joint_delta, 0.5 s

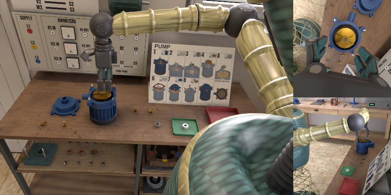R joints 110 19 79 97 109 84 3, 698 100 197, -1 0 -100, 95 -31 -1, 88. Torso joints 556. Base. Camera -17 257 693, 71 -35 -62, -38 -92 7

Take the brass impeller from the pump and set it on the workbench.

R487483494483486487500500 B500500500
